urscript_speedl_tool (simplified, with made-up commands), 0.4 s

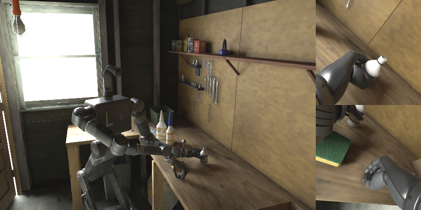R 145 889 1490, 0 100 0, 100 0 7, 18, tips 16 30 124, 21 62 125, 5 63 125, -12 57 122, -27 59 109. L 348 840 1687, 88 29 -37, -39 1 -92, 47, tips 15 -12 124, 21 -74 125, 4 -75 125, -13 -76 122, -27 -70 109. Camera 904, 0 25 97, 100 0 0

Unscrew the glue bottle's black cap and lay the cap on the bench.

right: speedl(in_tool([0.000, 0.000, -0.011, 0.00, 0.00, 0.00]), a=5)
right: rq_move(194)
right: set_thumb([-0.003, -0.052, 0.014])
right: set_index([0.002, 0.031, 0.008])
right: set_middle([0.000, 0.024, 0.006])
right: set_ring([0.000, 0.008, 0.000])
right: set_little([-0.001, 0.006, 0.000])
left: speedl(in_tool([0.000, 0.000, 0.000, 0.00, 0.00, 0.00]), a=5)
left: rq_move(115)
left: set_thumb([-0.003, 0.047, 0.003])
left: set_index([0.000, -0.029, 0.003])
left: set_middle([0.000, -0.019, 0.003])
left: set_ring([0.000, -0.014, -0.001])
left: set_little([0.000, -0.006, 0.000])
